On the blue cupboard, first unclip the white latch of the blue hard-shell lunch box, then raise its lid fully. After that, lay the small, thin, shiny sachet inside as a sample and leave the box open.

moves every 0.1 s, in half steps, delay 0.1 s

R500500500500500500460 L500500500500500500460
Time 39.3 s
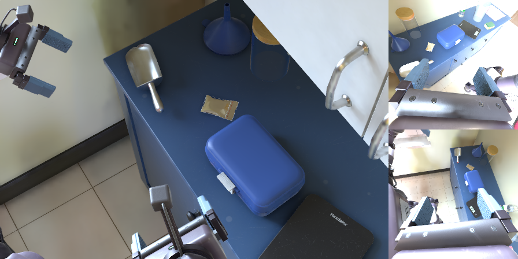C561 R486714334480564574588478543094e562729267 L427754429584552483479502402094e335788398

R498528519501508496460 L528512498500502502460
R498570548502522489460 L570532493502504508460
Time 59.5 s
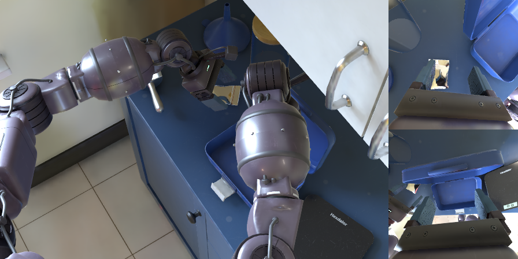C561 R534790420520597515560500420084e517747327 L506823459562577483475500403070e402788427

L507502523
hold
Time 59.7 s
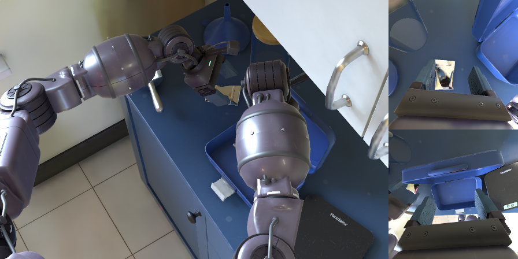C561 R534790420520597515560500420084e517747327 L507823462563576485477500403070e403788427

hold
hold
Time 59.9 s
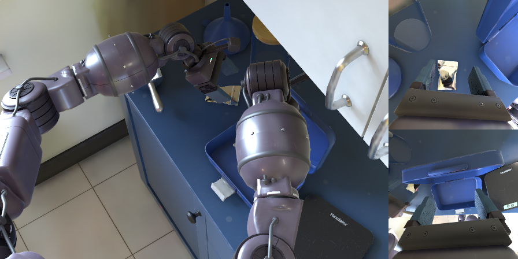C561 R534790420520597515560500420084e517747327 L507823463563576485477500403070e404788427

hold
L498500500
L498498500
hold
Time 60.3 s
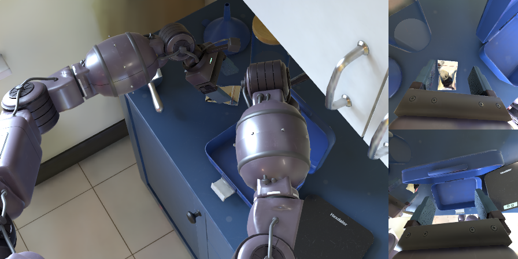C561 R534790420520597515560500420084e517747327 L507823463563576485477500403070e403788427

hold
hold
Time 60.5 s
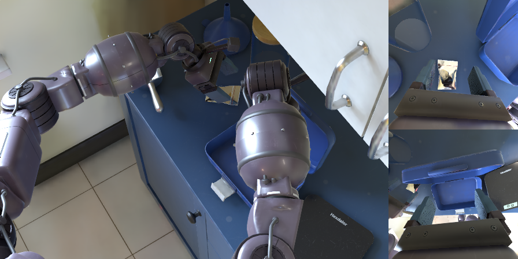C561 R534790420520597515560500420084e517747327 L507823463563576485477500403070e403788427

L499520506500494500497
L496540511500488500500
L496552511500488500500
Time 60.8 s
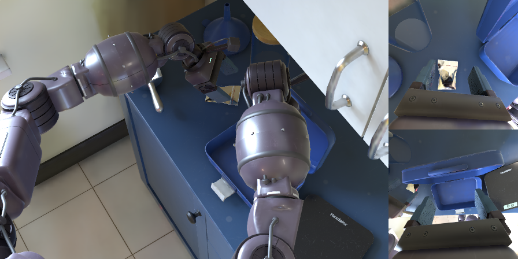C561 R534790420520597515560500420084e517747327 L507825463563576487480500402070e403789426

L498544509500490500500
L499534504
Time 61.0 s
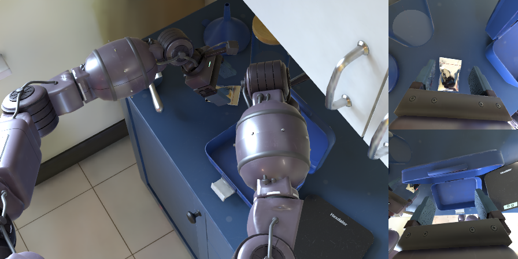C561 R534790420520597515560500420084e517747327 L507830465564576489483500401067e403791425

L498528500500496500497
L500516500
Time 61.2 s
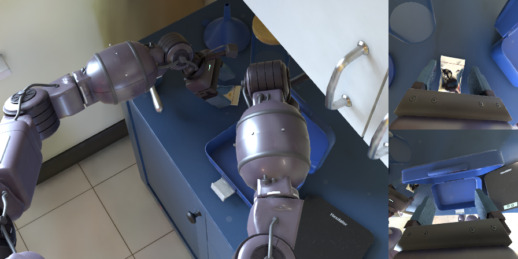C561 R534790420520597515560500420084e517747327 L506833465564576490485500401064e403792425

L500508500
L500508500500500502497
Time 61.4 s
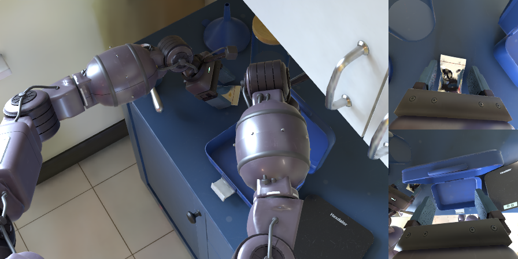C561 R534790420520597515560500420084e517747327 L506834465564576491486500401064e403793425

hold
L500508500500500502497
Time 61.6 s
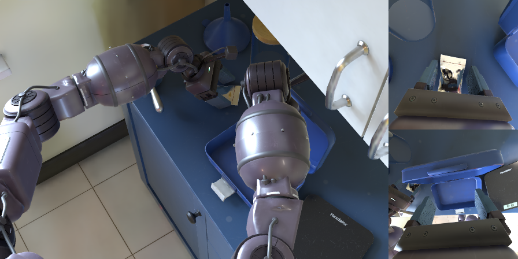C561 R534790420520597515560500420084e517747327 L506834465564576491486500401061e404792425

hold
L500508500500500500497
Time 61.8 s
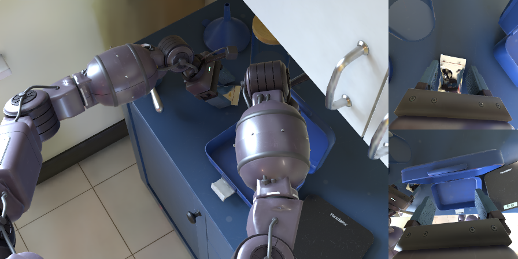C561 R534790420520597515560500420084e517748327 L506834465564577491486500401059e404792425

hold
L500508500500500500497
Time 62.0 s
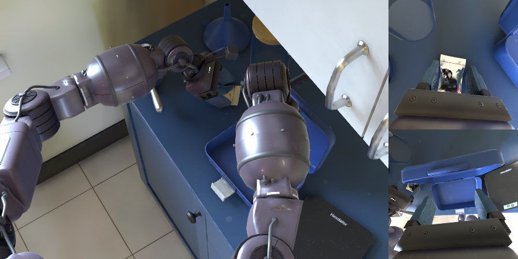C561 R534790420520597515560500420084e517748327 L506834465564576491486500401056e403793425

hold
L500508500500500500497
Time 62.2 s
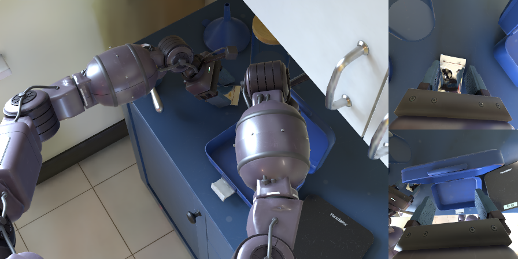C561 R534790420520597515560500420084e517748327 L506834465564576491486500401054e403793425

hold
L500508500500500502497
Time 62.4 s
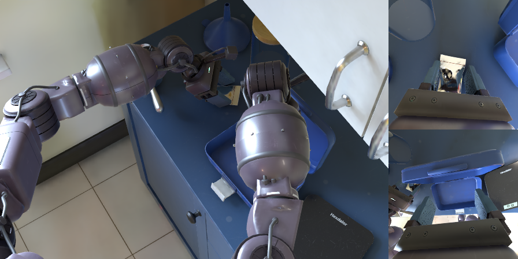C561 R534790420520597515560500420084e517748327 L506834465564576491486500401052e403793425

hold
L500508500500500502497
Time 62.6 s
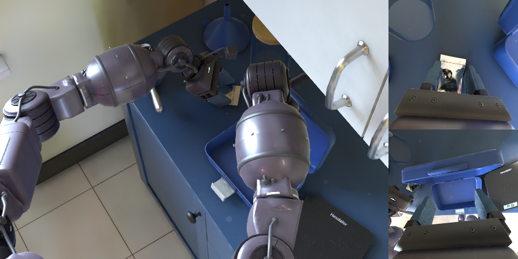C561 R534790420520597515560500420084e517747327 L506834465564577491486500401049e403792425

hold
L500508502500500500497
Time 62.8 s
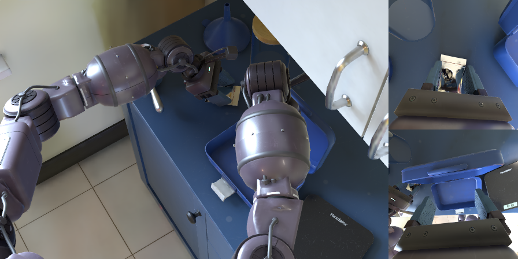C561 R534790420520597515560500420084e517747327 L506834465564577491486500401047e403792425

hold
L500508500500500500497
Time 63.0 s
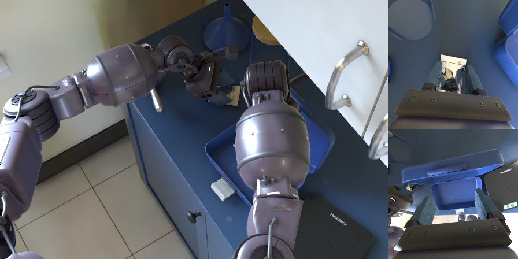C561 R534790420520597515560500420084e517747327 L506834465564576491486500401044e403792425

hold
hold
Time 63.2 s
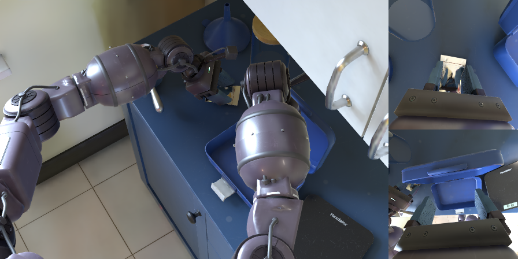C561 R534790420520597515560500420084e517747327 L506834465564576491486500401042e403792425

hold
hold
hold
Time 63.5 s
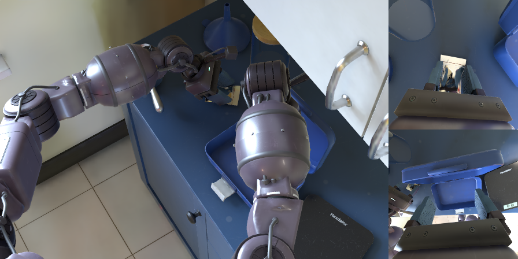C561 R534790420520597515560500420084e517747327 L506834465564576491486500401042e403792425

hold
hold
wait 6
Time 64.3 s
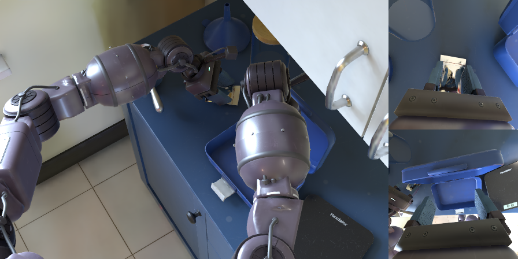C561 R534790420520597515560500420084e517747327 L506834465564576491486500401042e403792425

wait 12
L502502500
L502496500
L502490500
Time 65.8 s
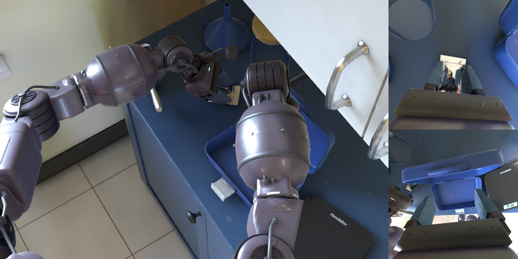C561 R534790420520597515560500420084e517748327 L506834465564577491486500401041e403792425

L500482500
L500474500
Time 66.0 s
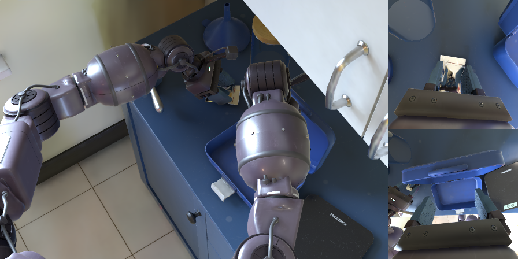C561 R534790420520597515560500420084e517747327 L507833465564577491486500401041e403792425

L498470502
L500478502
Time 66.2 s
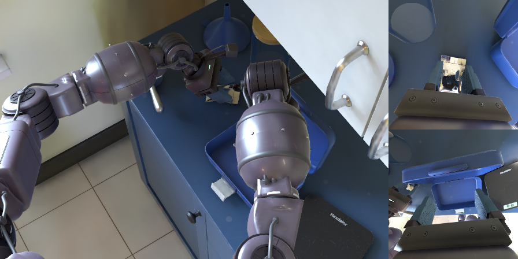C561 R534789420520597515560500420084e517747327 L506830465564576491486500401041e403790426

L500490500
hold
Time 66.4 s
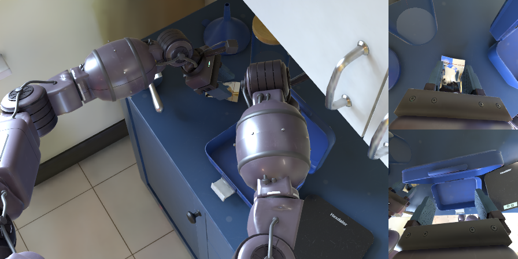C561 R534790420520597515560500420084e517747327 L506828465564577491486500401041e402790426

hold
hold
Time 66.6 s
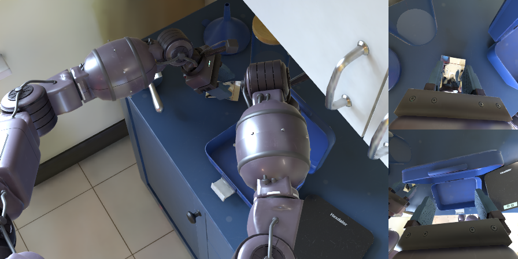C561 R534790420520597515560500420084e517747327 L506827465564577491486500401041e402790426

hold
hold
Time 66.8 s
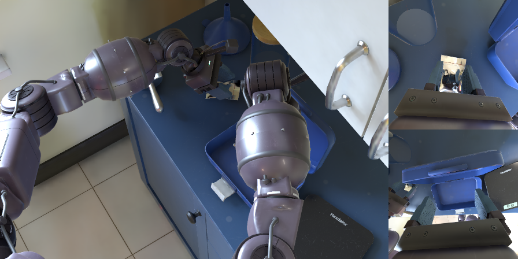C561 R534790420520597515560500420084e517747327 L506827465564577491486500401041e402790426

hold
hold
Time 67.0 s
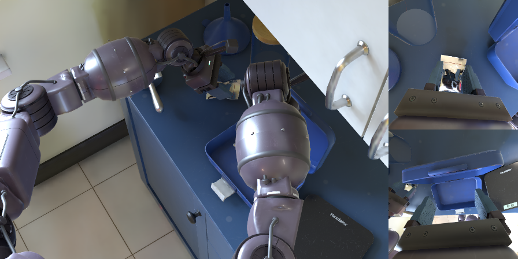C561 R534790420520597515560500420084e517747327 L506827465564577491486500401041e402790426

hold
hold
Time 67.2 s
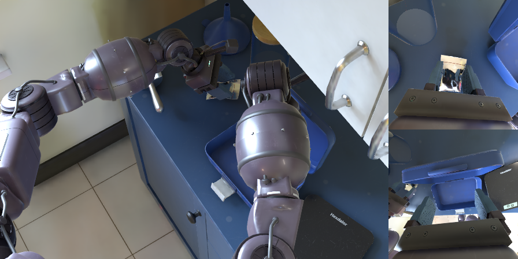C561 R534790420520597515560500420084e517747327 L506828465564577491486500401041e402790426

hold
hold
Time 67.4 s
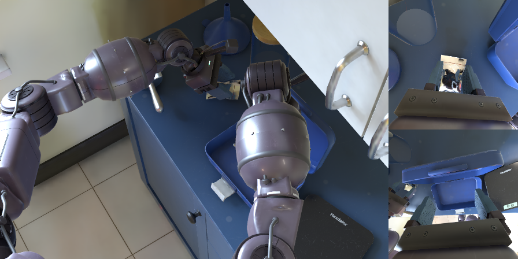C561 R534790420520597515560500420084e517747327 L506828465564577491486500401041e402790426

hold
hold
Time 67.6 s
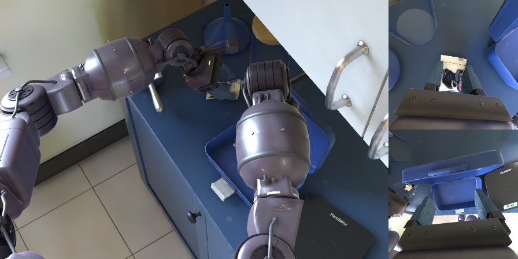C561 R534790420520597515560500420084e517747327 L506828465564577491486500401041e402790426

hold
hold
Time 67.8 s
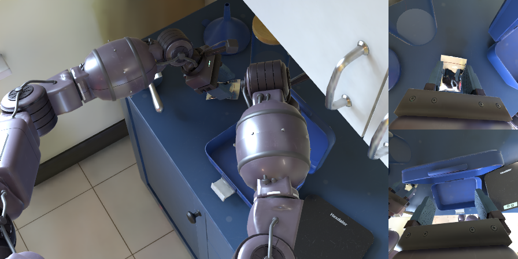C561 R534790420520597515560500420084e517747327 L506828465564577491486500401041e402790426

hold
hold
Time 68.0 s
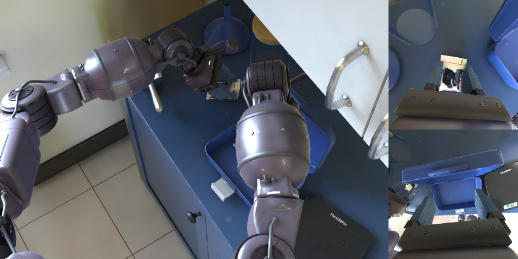C561 R534790420520597515560500420084e517747327 L506828465564577491486500401041e402790426

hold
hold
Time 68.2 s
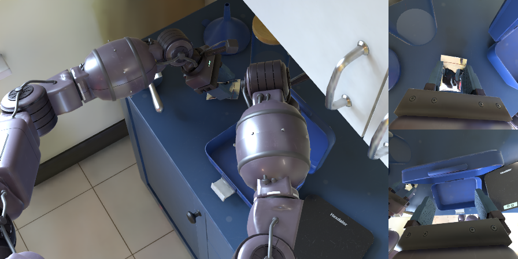C561 R534790420520597515560500420084e517747327 L506828465564577491486500401041e402790426

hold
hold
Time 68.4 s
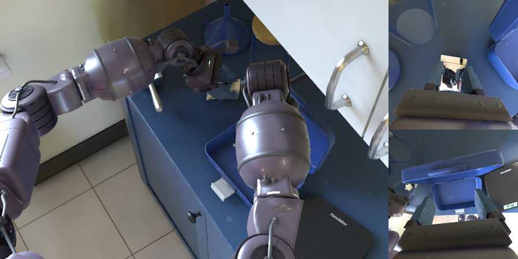C561 R534790420520597515560500420084e517747327 L506828465564577491486500401041e402790426

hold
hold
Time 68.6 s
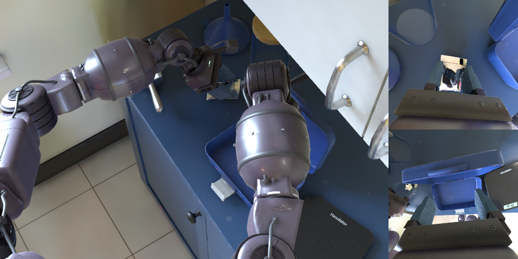C561 R534790420520597515560500420084e517747327 L506828465564577491486500401041e402790426

R506500480503500495510 L495490489
R512502461506500490500 L489478476500498502500
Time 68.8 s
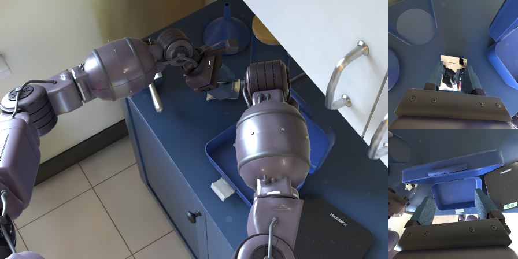C561 R534790420520597515560500420084e520748325 L506828465564577491486500401041e402789426

R516504443510500488500 L487470468
R512502444510500490500 L487470470500498502500
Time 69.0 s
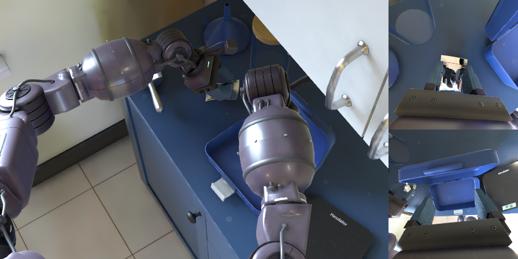C561 R536790415524595518560500420084e529749319 L505825462563577492487500401041e398788427

R515502437510502488500 L486468466498498502500
R522504422511502483500 L484460454499496504500
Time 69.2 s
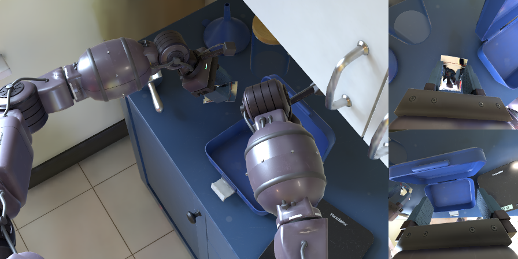C561 R537790410528594522560501420094e537750312 L504822459563577492487500401041e396786428

R524504403514502481500 L487456441501496506500
R525504392518500478500 L500458434501494506500e484486503
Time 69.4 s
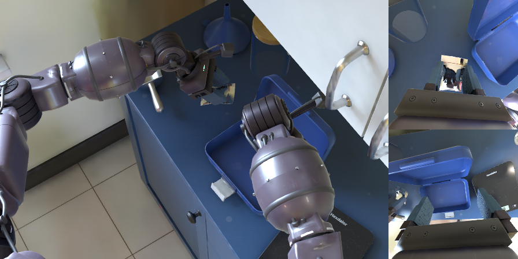C561 R539791401534591525559500420094e545751303 L502818454562578493489500401041e392784428

R527504388517500476500 L515470429499494506500
R530504385517502476500 L536482420499492506500
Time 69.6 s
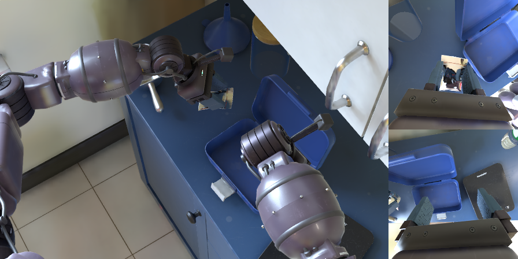C561 R541791390541586531559500420094e553751292 L503814447560580495491500400041e392783428

R524504396516502478500 L549490417500492508500
R514502435509500486500 L557494416500492508500
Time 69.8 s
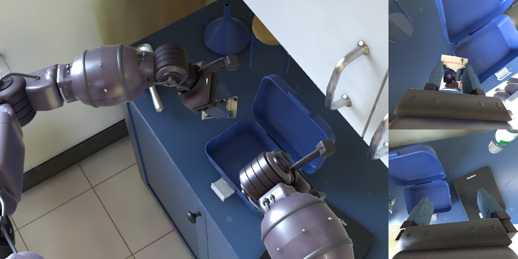C561 R544791379549580536559500419094e558752281 L507812439558581496494500400041e396784429

R505500478 L560500417500492508500
R502500502500500500500 L560502419500492508500
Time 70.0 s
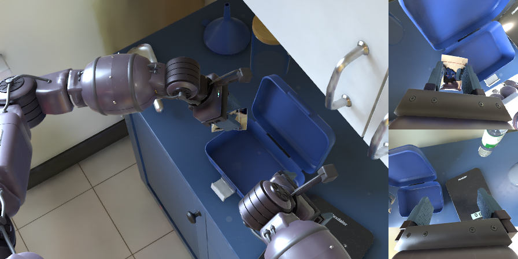C561 R545791373552577538559500419094e559752278 L512812431556583498497500400041e403786428

L559508422500492508500
L550518432501492506500
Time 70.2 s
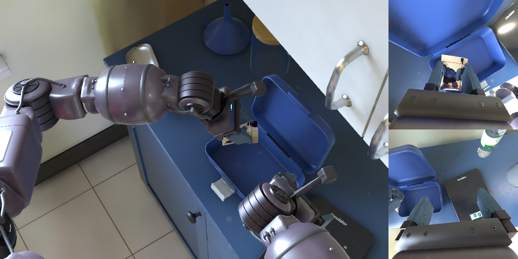C561 R545791374552577538559500419094e559752278 L519812423554584499500499400041e411787427

L535536447501494504500
L521556465501496504500
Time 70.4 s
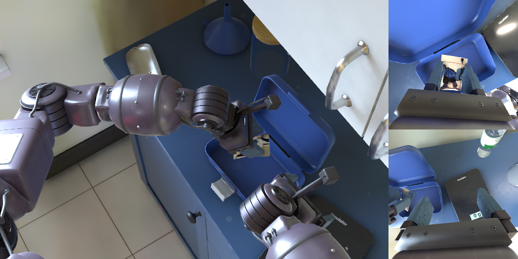C561 R545791374552577538559500419094e559752278 L523815416552586501503500400041e416790425

L513566477
L507572484500498502500
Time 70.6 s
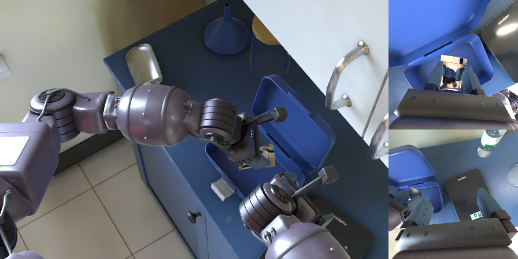C561 R545791374552577538559500419094e559752278 L525821413551586502504500400041e418793423

L504564489
L501548496
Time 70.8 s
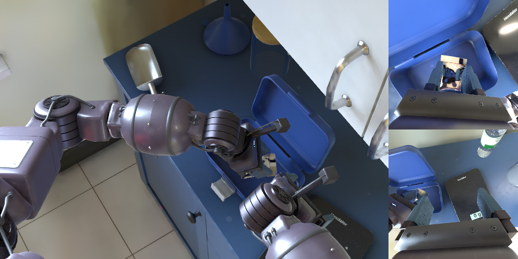C561 R545791374552577538559500419094e559752278 L526828412550587503505500400041e418796421

L500528498500500500525
L500512500
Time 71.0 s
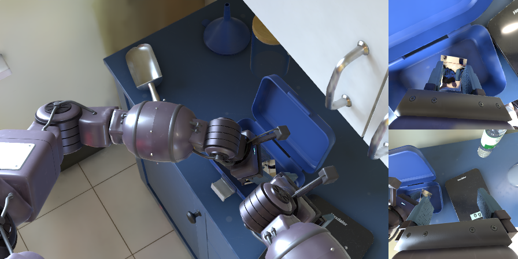C561 R545791374552577538559500419094e559752278 L526832411550586503505500400041e418798420

hold
hold
